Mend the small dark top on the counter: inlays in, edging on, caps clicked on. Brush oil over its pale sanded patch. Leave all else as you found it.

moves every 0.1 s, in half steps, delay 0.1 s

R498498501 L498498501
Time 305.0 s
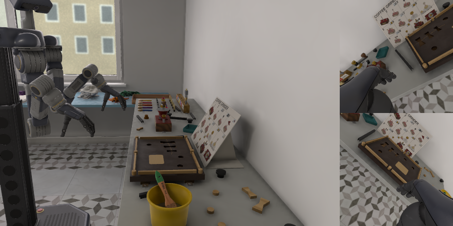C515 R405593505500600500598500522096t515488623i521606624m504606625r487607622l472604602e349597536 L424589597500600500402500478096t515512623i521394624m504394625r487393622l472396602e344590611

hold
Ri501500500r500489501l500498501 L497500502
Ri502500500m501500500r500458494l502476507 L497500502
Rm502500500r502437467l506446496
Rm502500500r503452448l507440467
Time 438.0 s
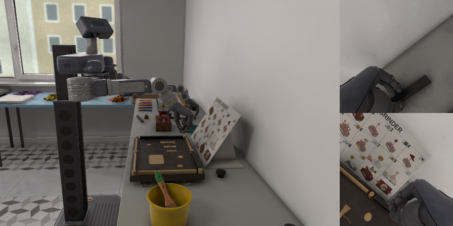C515 R516593520500600499598500519000t515541624i524550625m507550625r490541560l479540554e416542489 L549633732500600500401500490009t515466625i524442626m506442626r490460560l479460555e446580719

L497442499r500499497l500499498
L497424499
L497416499e506462515
L497422499r500499499l500499498e507462512
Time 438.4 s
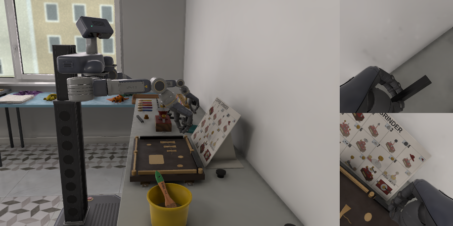C515 R516593520500600499598500519000t515541624i524550625m507550625r490541560l479540554e416542489 L549621732501600500401501490009t515466625i524442626m506442626r490459558l478459553e446577721

L498440501e509470507
L499462498e508480502
L497482499r500499499
L498494501
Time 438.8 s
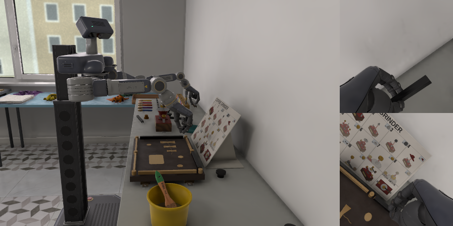C515 R516593520500600499598500519000t515541624i524550625m507550625r490541560l479540554e416542489 L550609732501600500401501490009t515466625i524442626m506442626r490458557l478458551e446571723

hold
L497498499
hold
hold
B500499500
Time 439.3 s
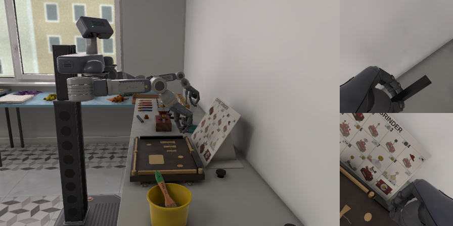C515 R516593520500600499598500519000t515541624i524550625m507550625r490541560l479540554e416542489 L549609732501600500401501490009t515466625i524442626m506442626r490458556l478458551e446570723

B498492500
B495480500
B492465501
B490454501
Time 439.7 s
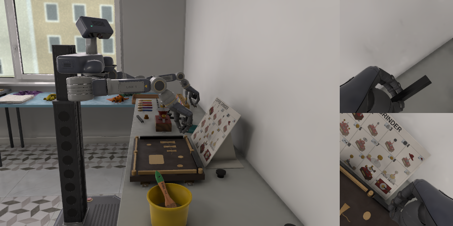C515 R515592515500600499598500519000t515541624i524550625m507550625r490541560l479540554e415542480 L549610728500600499401500490009t515466625i524442626m506442626r490458556l478458551e445570715

B488446500
B488443500
B488445501
B489451501
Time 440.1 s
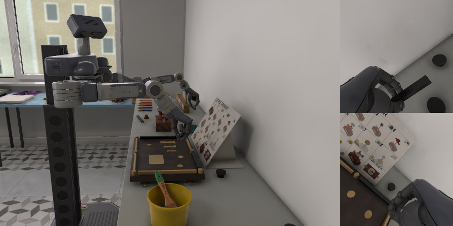C515 R512593492500600500598500519000t515541624i524550625m507550625r490541560l479540554e413542462 L546609705501600500401501490009t515466625i524442626m506442626r490458556l478458551e443570696

B491460500
B494473500
B497487500
hold
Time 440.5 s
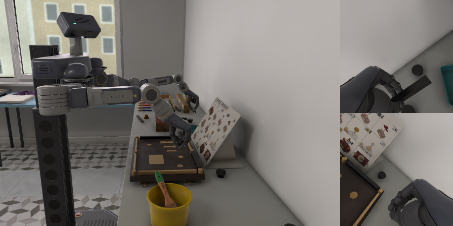C515 R510593473500600500598500519000t515541624i524550625m507550625r490541560l479540554e411542443 L543608686501600500401501489009t515466625i524442626m506442626r490458556l478458551e440570677

hold
hold
hold
hold
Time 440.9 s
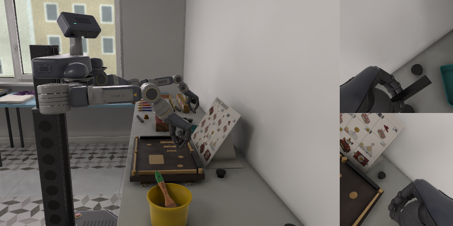C515 R511592475500600499598500519000t515541624i524550625m507550625r490541560l479540554e411542443 L543610688501600499401500489009t515466625i524442626m506442626r490458556l478458551e440570678

hold
hold
hold
hold
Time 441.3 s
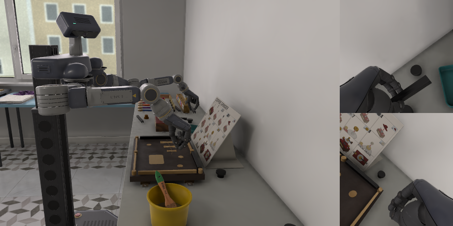C515 R510593474500600500598500519000t515541624i524550625m507550625r490541560l479540554e411542443 L543609687501600500401501489009t515466625i524442626m506442626r490458556l478458551e440570677

L496482493
L494466478
L492466442
L487476408
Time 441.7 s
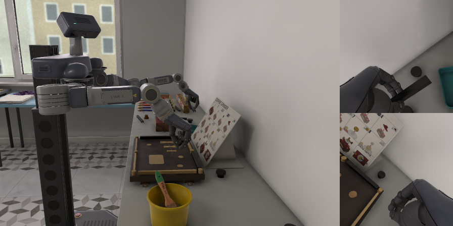C515 R511593474500600499598500519000t515541624i524550625m507550625r490541560l479540554e411542443 L543606685501600500401501489009t515466625i524442626m506442626r490458556l478458551e440570678

L485488384e502508496
L484494375e508508490
L484498370e518508483
L483500368e525506476
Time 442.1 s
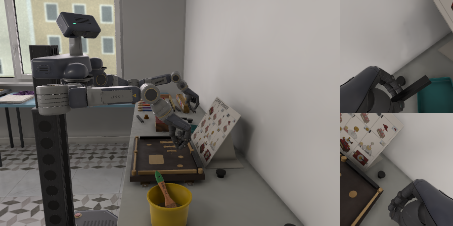C515 R510593474500600499598500519000t515541624i524550625m507550625r490541560l479540554e411542443 L540602658501600500401501489009t515466625i524442626m506442626r490458556l478458551e441572676

L484502370e530506468
L485502372e536504463
L483506373e541504455
L483512373e542502450
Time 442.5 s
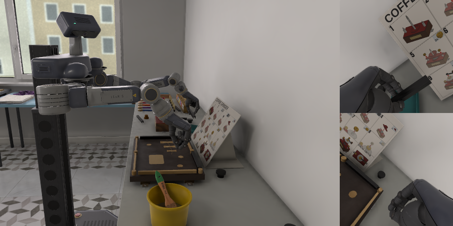C515 R510593474500600499598500519000t515541624i524550625m507550625r490541560l479540554e411542443 L537603633501600500401501489009t515466625i524442626m506442626r490458556l478458551e446573671

L483516373498502501500e543502442
L483518373e543504435
L483520373500502500500e542504429
L484522375e539502421
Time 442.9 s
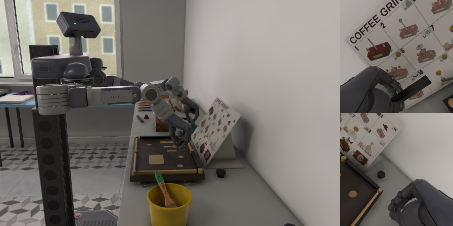C515 R510593474500600499598500519000t515541624i524550625m507550625r490541560l479540554e411542443 L534606604500600500400500490009t515466625i524442626m506442626r490458556l478458551e455574659

L484524375500502500500e536500416
L484524377e532500412
L484524386e524500411
L486524401e515502419
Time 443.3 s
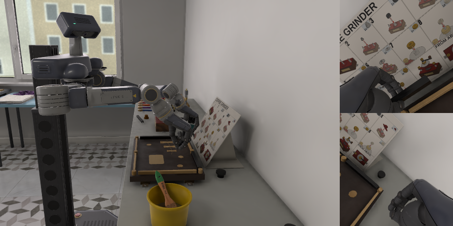C515 R510593474500600500598500519000t515541624i524550625m507550625r490541560l479540554e411542443 L531612576500600500400500491009t515466625i524442626m506442626r490458556l478458551e463574641

L490526432e508504442
L492522463
L496512486
hold
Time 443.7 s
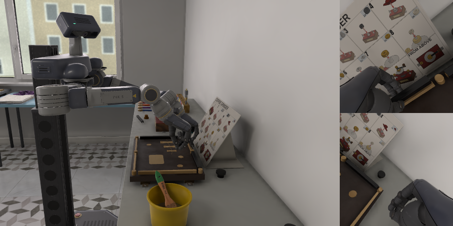C515 R510593474500600500598500519000t515541624i524550625m507550625r490541560l479540554e411542443 L528618560500600500400500491009t515466625i524442626m506442626r490458556l478458551e465574628

hold
hold
hold
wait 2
L498498504
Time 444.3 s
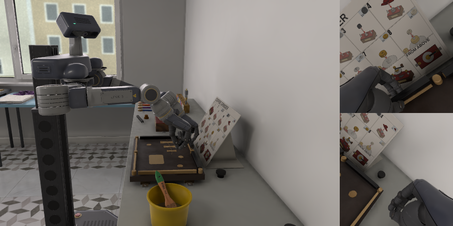C515 R510593474500600500598500519000t515541624i524550625m507550625r490541560l479540554e411542443 L529618559500600500400500491009t515466625i524442626m506442626r490458556l478458551e465575627

hold
hold
hold
L495498503
L492500507498502501500
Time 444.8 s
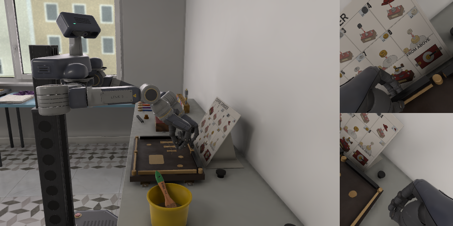C515 R510593474500600500598500519000t515541624i524550625m507550625r490541560l479540554e411542443 L529618560500600500400500491009t515466625i524442626m506442626r490458556l478458551e465575628

L494504506
L498504504
L498504501
L498506501
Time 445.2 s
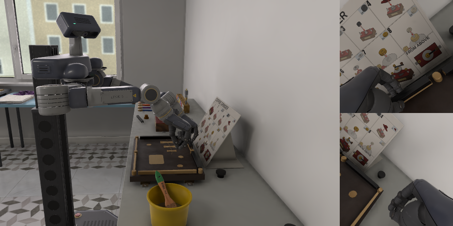C515 R510593474500600500598500519000t515541624i524550625m507550625r490541560l479540554e411542443 L528619560500600499400499492009t515466625i524442626m506442626r490458556l478458551e465576629

L497506502
L498504504
hold
hold
L498504504t502475490i497514495m499512495r499499500
